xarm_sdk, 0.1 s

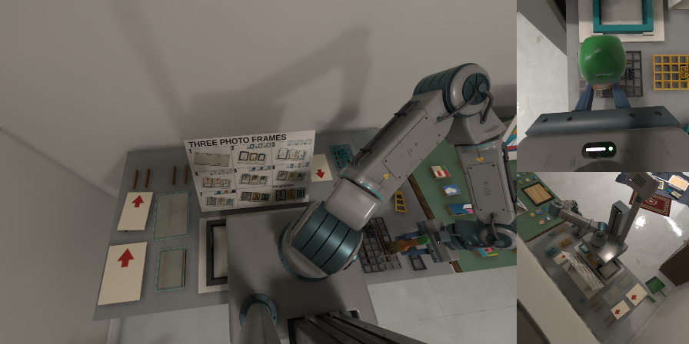R 49 -324 92, 3 48 -88, 100 5 7, 35. Base. Head -6 62. Camera -12 143 796, 47 -5 -88, -10 -99 0
arm.set_servo_cartesian([48.8, -324.0, 92.0, 175.6, -28.3, 95.2])
arm.set_gripper_position(268)
base.move(0.0, 0.0, 0.0)
head.move(-5.9, 62.1)

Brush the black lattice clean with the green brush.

arm.set_servo_cartesian([39.3, -324.1, 91.0, 175.7, -28.4, 95.2])
arm.set_gripper_position(191)
base.move(-0.1, 0.0, 0.0)
